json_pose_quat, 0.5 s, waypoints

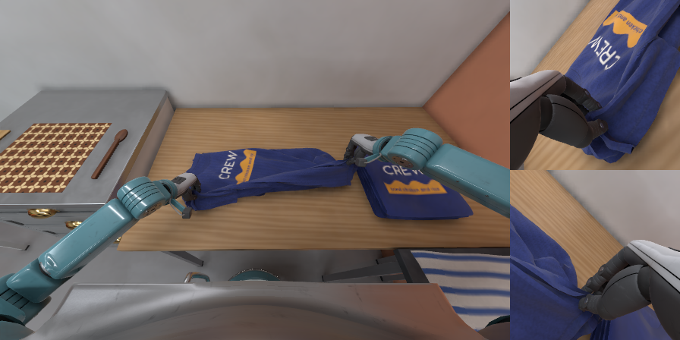R 503 -321 907, 9 0 -100, 100 0 9, 0, tips 15 35 125, 22 50 126, 5 50 126. L 397 207 837, 0 0 -100, -98 17 0, 0, tips 17 -45 122, 22 -58 125, 4 -54 124. Base. Head 0 55. Camera 137 0 1362, 57 0 -82, 0 -100 0
{"right": {"position": [0.503, -0.321, 0.907], "rotation": [0.032, 0.707, 0.706, 0.033], "gripper": 0.000, "thumb": [0.015, 0.035, 0.125], "index": [0.022, 0.050, 0.126], "middle": [0.005, 0.050, 0.126]}, "left": {"position": [0.397, 0.207, 0.837], "rotation": [0.000, 0.643, -0.766, -0.001], "gripper": 0.000, "thumb": [0.017, -0.045, 0.122], "index": [0.022, -0.058, 0.125], "middle": [0.004, -0.054, 0.124]}, "base": [0.000, 0.000, 0.000], "head": [0.001, 0.959]}

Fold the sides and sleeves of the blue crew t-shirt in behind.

{"right": {"position": [0.503, -0.321, 0.906], "thumb": [0.020, 0.075, 0.105], "index": [0.018, 0.025, 0.112], "middle": [0.005, 0.036, 0.117]}, "left": {"position": [0.397, 0.207, 0.836], "thumb": [0.020, -0.071, 0.107], "index": [0.020, -0.035, 0.114], "middle": [0.005, -0.043, 0.119]}}
